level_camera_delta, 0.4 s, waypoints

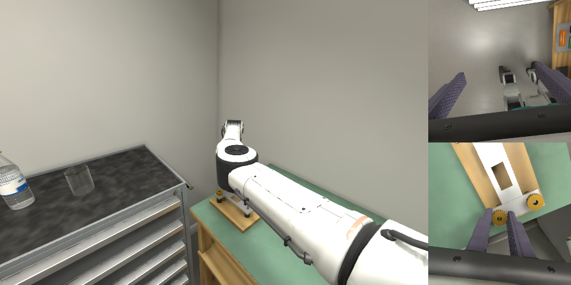R 73 489 616, 0 100 0, -100 0 -9, 27. L -343 242 64, 0 100 0, 77 0 64, 128. Base. Head -40 25. Camera 561, 0 42 91, 100 0 0

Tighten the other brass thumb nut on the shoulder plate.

R500499501500497500515 L500500500 B500500500
